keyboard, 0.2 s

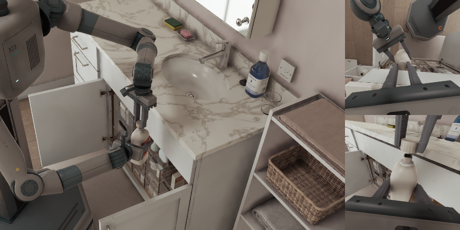R -35 1288 1299, 35 43 83, 92 0 -39, 66. L -42 1161 1283, -1 100 -1, -71 0 70, 31. Camera 1950, 5 65 76, 100 -8 0

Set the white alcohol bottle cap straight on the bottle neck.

R> x3 L> a1 f4 x4
